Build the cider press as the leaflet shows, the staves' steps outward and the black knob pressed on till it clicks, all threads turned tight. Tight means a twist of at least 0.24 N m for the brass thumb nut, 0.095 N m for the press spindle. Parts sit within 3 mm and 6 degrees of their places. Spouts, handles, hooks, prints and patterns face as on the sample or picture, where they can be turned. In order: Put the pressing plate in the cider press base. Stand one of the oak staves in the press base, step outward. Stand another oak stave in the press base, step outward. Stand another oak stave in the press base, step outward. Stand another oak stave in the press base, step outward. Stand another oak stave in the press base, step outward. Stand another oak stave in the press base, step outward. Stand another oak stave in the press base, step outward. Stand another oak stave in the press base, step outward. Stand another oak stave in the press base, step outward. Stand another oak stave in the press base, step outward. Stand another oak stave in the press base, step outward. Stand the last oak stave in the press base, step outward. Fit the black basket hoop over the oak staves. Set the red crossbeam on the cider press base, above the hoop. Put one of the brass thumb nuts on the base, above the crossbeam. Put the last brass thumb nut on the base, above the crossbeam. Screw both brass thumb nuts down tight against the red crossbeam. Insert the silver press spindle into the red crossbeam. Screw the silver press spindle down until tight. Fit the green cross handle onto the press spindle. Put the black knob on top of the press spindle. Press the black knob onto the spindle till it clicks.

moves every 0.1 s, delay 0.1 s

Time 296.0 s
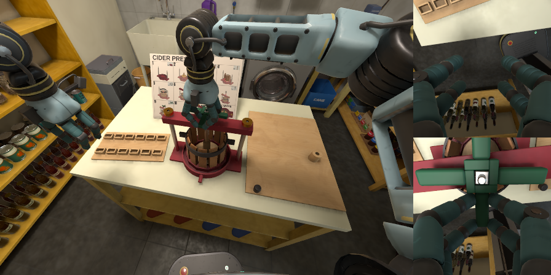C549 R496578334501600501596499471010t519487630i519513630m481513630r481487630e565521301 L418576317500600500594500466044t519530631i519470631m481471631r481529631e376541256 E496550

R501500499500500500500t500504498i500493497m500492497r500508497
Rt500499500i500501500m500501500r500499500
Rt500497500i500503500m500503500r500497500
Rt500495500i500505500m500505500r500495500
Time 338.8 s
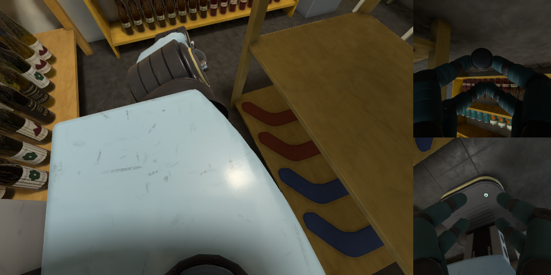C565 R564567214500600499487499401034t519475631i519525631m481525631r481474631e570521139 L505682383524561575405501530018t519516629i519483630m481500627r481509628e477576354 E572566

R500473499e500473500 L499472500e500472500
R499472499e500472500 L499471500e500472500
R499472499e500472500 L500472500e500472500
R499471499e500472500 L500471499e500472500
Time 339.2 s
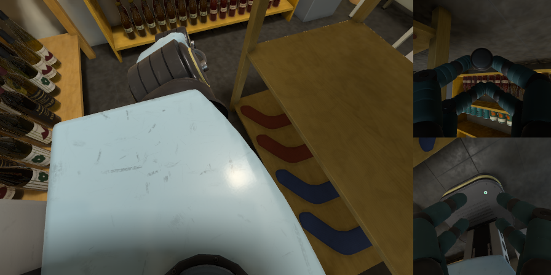C565 R564567214500600499487499401034t519475631i519525631m481525631r481474631e570522139 L505682383524561575405501530018t519516629i519483630m481500627r481509628e477576354 E572566

R500473500e500472500 L500472499e500473500
R500474500e500473500 L500473500e500473500
R500475500e500474500 L500474500e500474500
R499474499e500475500 L500474500e500474500
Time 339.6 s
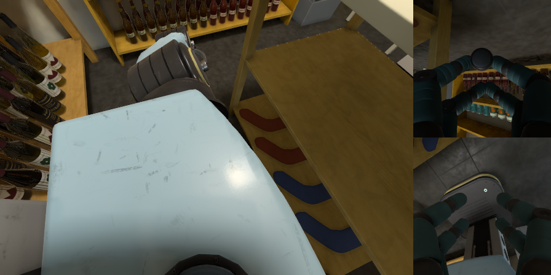C565 R564567214500600499487499401034t519475631i519525631m481525631r481474631e570521139 L505682383524561575405501530018t519516629i519483630m481500627r481509628e477576354 E572566

R499474499e500475500 L500474500e500474500
R499474499e500475500 L500473500e500474500
R500474499e500474500 L500473500e500474500
R500474499e500474500 L500473499e500474500
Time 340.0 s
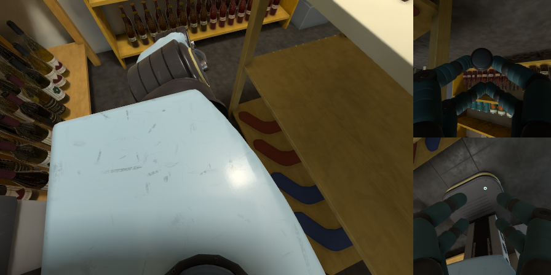C565 R564567214500600499487499401034t519475631i519525631m481525631r481474631e570521138 L505682383524561575405501530018t519516629i519483630m481500627r481509628e477576354 E572566

R500474499e500474500 L500473499e500474500
R499474499e500474500 L499474499e500474500
R499473500e501474500 L499473500e500474500
R499473500e501473500 L499473500i500541472e500474500
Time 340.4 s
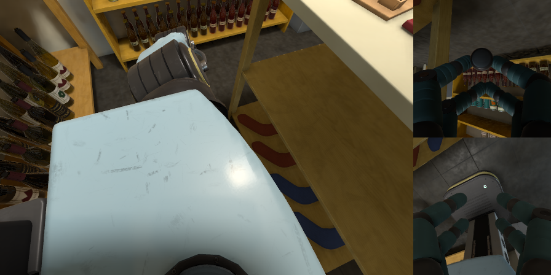C565 R564567214500600499487499401034t519475631i519525631m481525631r481474631e570521138 L505682383524561575405501530018t519516629i519483630m481500627r481509628e477576354 E572566

R499474499e501473500 L500473500e500474500
R500473499e500473500 L500472500e500473500
R500473499e500473500 L500473500e500473500
R500473499e500473500 L500473500e500473500
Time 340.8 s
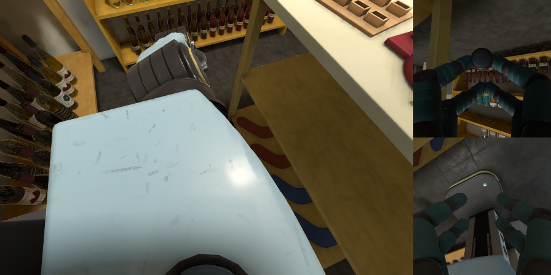C565 R564567214500600499487499401034t519475631i519525631m481525631r481474631e570522138 L505682383524561575405501530018t519517629i519483630m481500627r481509628e477576354 E572566

R499473499e500473500 L500473500e500473500
R499474499e500473500 L500473499e500473500
R499473499e500473500 L500472499e500473500
R499473499e500473500 L500472499e500473500
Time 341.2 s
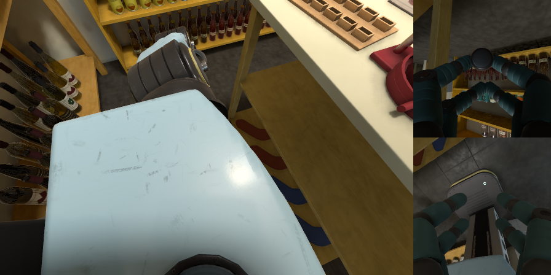C565 R564567214500600499487499401034t519475631i519525631m481525631r481474631e570521138 L505683383524561575405501530018t519517629i519483630m481500627r481509628e477576354 E572566

R499472499e501473500 L500472500e500473500
R499472499e501472500 L499472500e500472500
R500472499e501472500 L499471500e501472500
R500471500e500471500 L499470500e500471500
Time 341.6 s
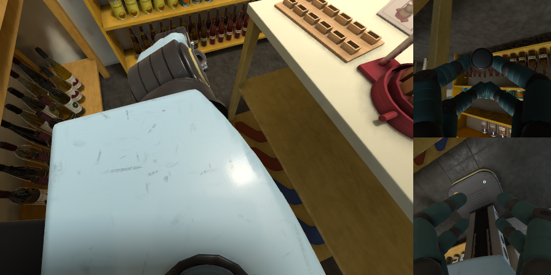C565 R564567214500600499487499401034t519475631i519525631m481525631r481474631e570522138 L505683383524561575405501530018t519517629i519483630m481500627r481509628e476576354 E572566

R500471500e500471500 L500470500e500471501
R499472499e500472500 L500472500e500473500
R499472499e500473500 L500472499e500473500
R499473499e500473500 L500473499e500473500
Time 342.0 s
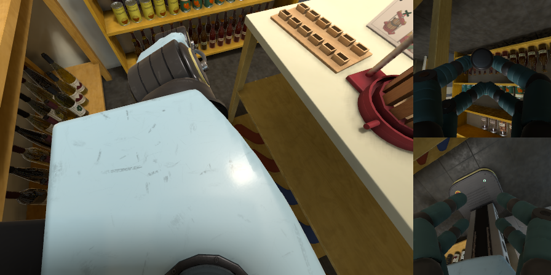C565 R564567214500600499487499401034t519475631i519525631m481525631r481474631e570521138 L505683383524561575405501530018t519517629i519483630m481500627r481509628e477576354 E572566

R499474499e500474500 L500474499e500474500
R499478499e501475500 L500477500e501477499
R499482499e501478500 L499481500e502480498
R499486499e501483500 L499485500e502485498
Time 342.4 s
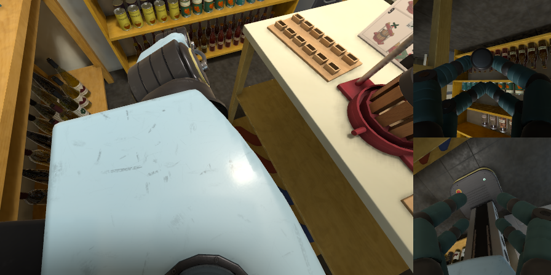C565 R564568214500600499487499401034t519475631i519525631m481525631r481474631e570521138 L505683383524561575405501530018t519517629i519483630m481500627r481509628e477576354 E572566

R499490499e500488500 L500490499e501490499
hold
hold
hold
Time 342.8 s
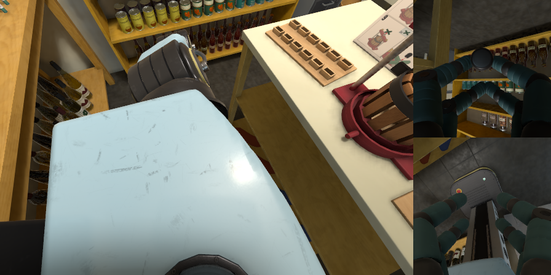C565 R564569214500600499487499401034t519475631i519525631m481525631r481474631e570521138 L505684383524561575405501530018t519517629i519483630m481500627r481509628e477577353 E572566

hold
R500497499 L499497500
R500493499e500494500 L499493500e500493500
R499486499e501487500 L499486499t499476489i501541471e500486500
R499479499e501479500 L500478499e501478500
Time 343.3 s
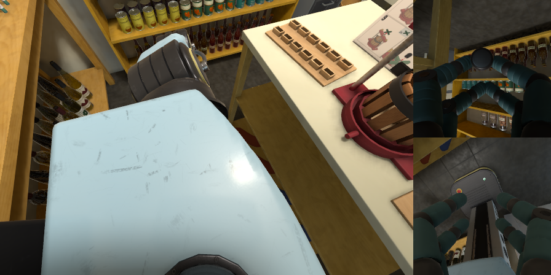C565 R564569214500600499487499401034t519475631i519525631m481525631r481474631e570521138 L504684383524561575405501530018t519517629i519483630m481500627r481509628e477577353 E572566

R499472499e500474500 L500471499e500472501
R499467499e500471501 L500466500e498467503
R499467499e500471501 L499467500e498468502
R499470499e500472500 L499469499e499470501
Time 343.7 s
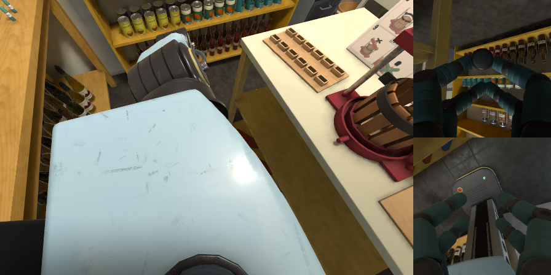C565 R564568214500600499487499401034t519475631i519525631m481525631r481474631e570522138 L505683383524561575405501530018t518517630i519483630m481500627r481509628e477577354 E572566

R500472499e500472500 L499472499e500472500
R500473499e500472500 L500472499e500473500
R500472499e500472500 L500472500e500472500
R499472499e500473500 L500472500e500472500
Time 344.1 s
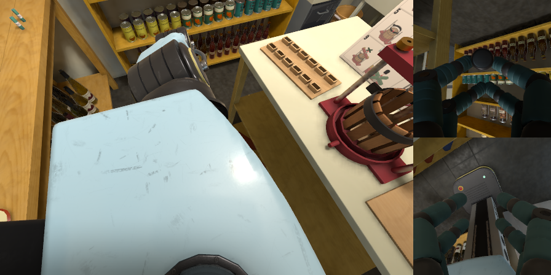C565 R564567214500600499487499401034t519475631i519525631m481525631r481474631e570522138 L505683383524561575405501530018t518517630i519483630m481500627r481509628e477576354 E572566

R499473499e500473500 L499472500e500473500
R499473499e500473500 L499472499e500473500
R499473499e500473500 L499472499e500473500
R499473499e500473500 L500473499e500473500
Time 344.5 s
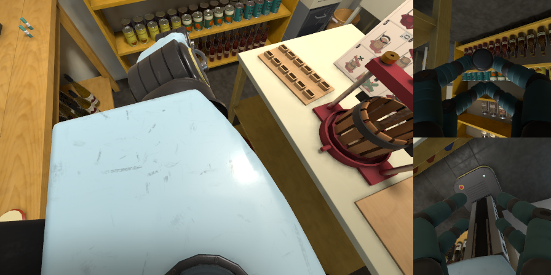C565 R564567214500600499487499401034t519475631i519525631m481525631r481474631e570521138 L504683383524561575405501530018t518517630i519483630m481500627r481509628e477576354 E572566

R499473499e500474500 L500473500e500473500
R499476499e501475500 L500475500e501476499
R499481499e501477500 L499481500e502480497
L499488499
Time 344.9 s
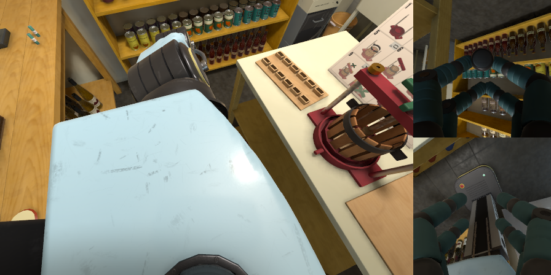C565 R564568214500600499487499401034t519475631i519525631m481525631r481474631e570521138 L505683383524561575405501530018t518517630i519483630m481500627r481509628e477576354 E572566

hold
L500498499
hold
hold
hold
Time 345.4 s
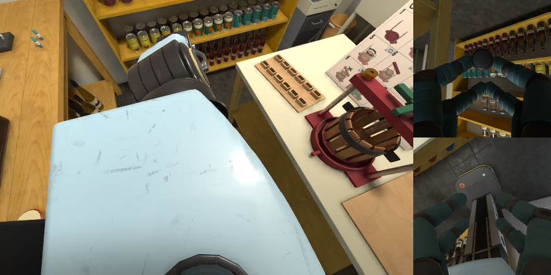C565 R564569214500600499487499401034t519475631i519525631m481525631r481474631e570521138 L504684383524561575405501530018t518517630i519483630m481500627r481509628e477576353 E572566

L510498493498507498500
L520497487496514496500t501476489i499540470
L530495479494521494500
L534494473494525492500
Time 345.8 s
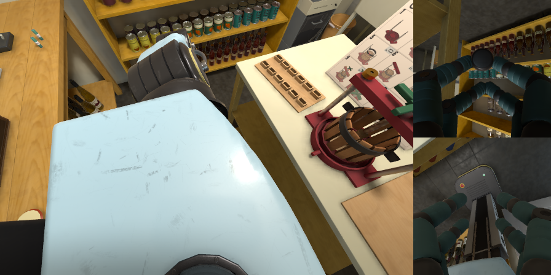C565 R564569214500600499487499401034t519475631i519525631m481525631r481474631e570521138 L509684381532562571407504538018t518517630i519483630m481500627r481509628e477576353 E572566

L536492467493528492500i499540471
L538491460492530491500
L539488453492533491500
L539485446492535490500
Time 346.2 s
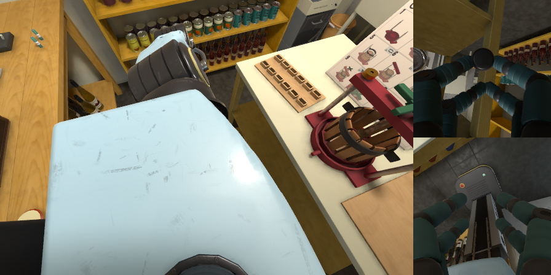C565 R564569214500600499487499401034t519475631i519525631m481525631r481474631e570521138 L521682370557564553424515563018t519518630i519484630m481500627r481509628e476573355 E572566

L537481440492537490500
L536478434492539489500
L533474430493540489500e504492504
L530471427494541488500
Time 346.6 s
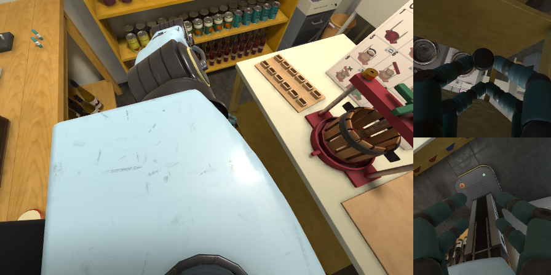C565 R564569214500600499487499401034t519475631i519525631m481525631r481474631e570521138 L534676350578559519457529586018t519518630i519484630m481500627r481509628e475571356 E572566

L527467424496542486500i499539472
L523464422497543485500i499539472
L519460421498544483500i499539472
L516457422499545481500i499539472
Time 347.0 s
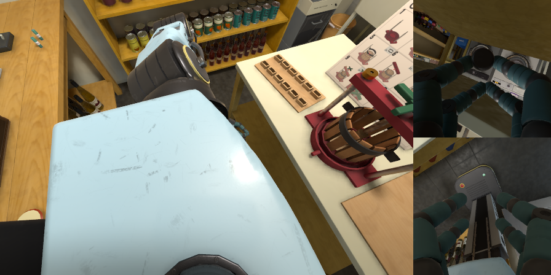C565 R564569214500600499487499401034t519475631i519525631m481525631r481474631e570521138 L544665324586547478505536593018t519518630i519484630m481500627r481509628e477569357 E572566

L512454424501545478500i499539472e515496503
L507453427503545476500i499539472e519496503
L503452430504545474500i499539472
L499452434504545472500i499539472
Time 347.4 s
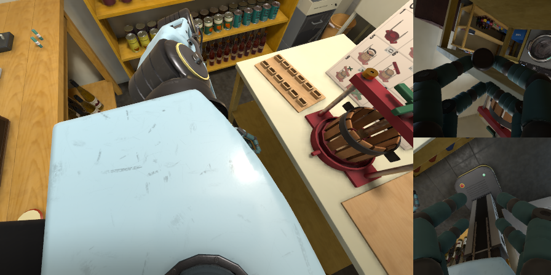C565 R564569214500600499487499401034t519475631i519525631m481525631r481474631e570521138 L548650299573528438556526579018t519518630i519484630m481500627r481509628e480567358 E572566

L495453440505545470500i499539472
L491455445506545468500i499539472
L488459452508545467500i499539472
L486463458510545466500i499539472e536489499
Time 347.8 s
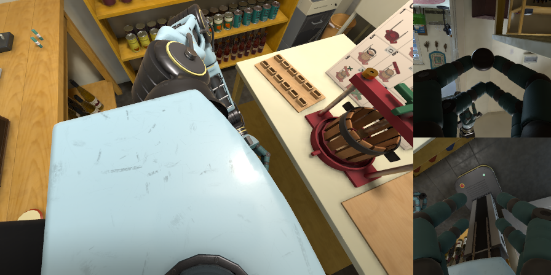C565 R564569214500600499487499401034t519475631i519525631m481525631r481474631e570521138 L545635279542514410591497542018t519518630i519484630m481500627r481509628e488566358 E572566

L486468466511545466500i499539472e538484499
L486473474513545466500i499539472e541481497
L488480483515545466500i499539472e539479496
L491485491517545466500i499539472e537480494
